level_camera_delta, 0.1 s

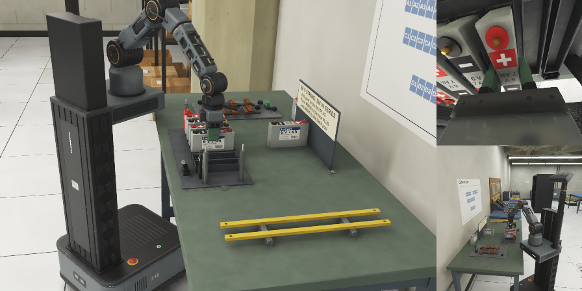R 3 651 1478, 0 100 0, 20 0 -98, 34. Base. Camera 739, 2 42 91, 100 -4 0

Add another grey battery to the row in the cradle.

R500499500500500500466 B500500500
